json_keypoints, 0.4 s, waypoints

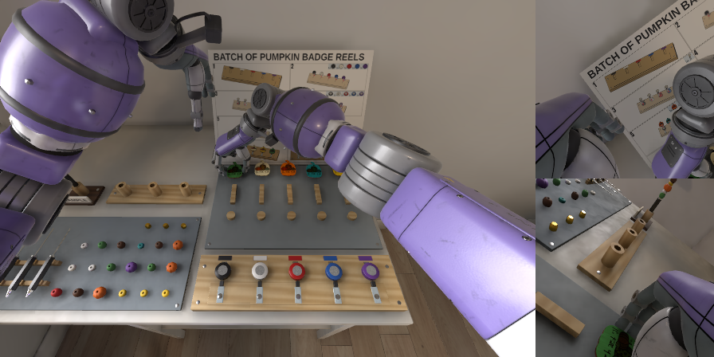R 593 94 18, 0 -1 -100, -4 100 -1, 39, tips 14 19 125, 24 74 126, 6 73 126, -10 40 66. L 563 125 236, -1 0 -100, -100 0 1, 96, tips 15 12 123, 21 -106 124, 4 -106 125, -13 -107 122. Base. Head 0 50. Camera 177 0 476, 64 0 -77, 0 -100 0
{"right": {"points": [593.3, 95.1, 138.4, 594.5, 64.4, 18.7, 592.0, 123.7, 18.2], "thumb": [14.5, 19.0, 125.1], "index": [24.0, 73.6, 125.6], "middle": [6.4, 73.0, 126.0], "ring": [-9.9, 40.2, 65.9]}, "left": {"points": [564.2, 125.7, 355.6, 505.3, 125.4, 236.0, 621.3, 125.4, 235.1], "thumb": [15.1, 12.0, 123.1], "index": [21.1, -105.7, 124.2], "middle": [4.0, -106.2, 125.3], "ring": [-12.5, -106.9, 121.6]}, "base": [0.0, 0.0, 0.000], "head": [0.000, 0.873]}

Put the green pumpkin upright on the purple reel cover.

{"right": {"points": [593.4, 95.1, 142.4, 594.2, 72.0, 22.6, 592.3, 116.0, 22.2], "thumb": [15.6, 26.1, 123.8], "index": [23.5, 72.4, 125.1], "middle": [6.5, 70.9, 124.7], "ring": [-9.9, 40.2, 62.8]}, "head": [0.001, 0.873]}
